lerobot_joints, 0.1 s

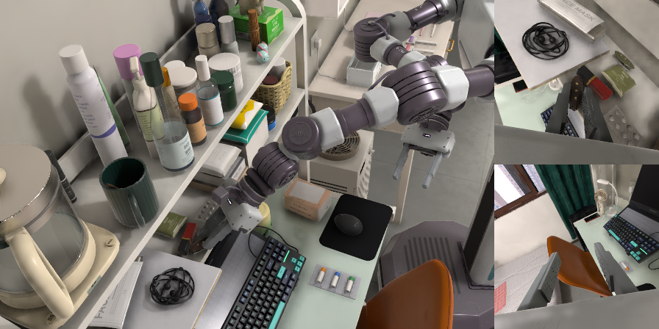R joints 83 -24 -91 106 -45 -62 -47, 324 378 401, 43 81 -41, 86 -50 -10, 60. L joints -64 146 15 46 -20 10 -25, 777 601 452, 69 38 -61, 48 -88 0, 21. Torso joints 825. Camera 540 1176 1248, 14 -70 -69, -99 -10 -11
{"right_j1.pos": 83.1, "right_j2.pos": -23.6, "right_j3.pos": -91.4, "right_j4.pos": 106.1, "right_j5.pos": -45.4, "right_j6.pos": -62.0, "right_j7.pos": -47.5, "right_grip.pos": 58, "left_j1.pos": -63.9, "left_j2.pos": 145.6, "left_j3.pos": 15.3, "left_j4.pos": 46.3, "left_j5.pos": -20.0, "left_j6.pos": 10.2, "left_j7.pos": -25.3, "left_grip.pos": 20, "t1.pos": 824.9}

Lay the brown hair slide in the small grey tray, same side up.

{"right_j1.pos": 83.0, "right_j2.pos": -23.6, "right_j3.pos": -91.3, "right_j4.pos": 106.1, "right_j5.pos": -45.6, "right_j6.pos": -62.1, "right_j7.pos": -47.4, "right_grip.pos": 57, "left_j1.pos": -59.6, "left_j2.pos": 144.0, "left_j3.pos": 14.4, "left_j4.pos": 51.5, "left_j5.pos": -20.9, "left_j6.pos": 8.4, "left_j7.pos": -26.2, "left_grip.pos": 16, "t1.pos": 824.9}
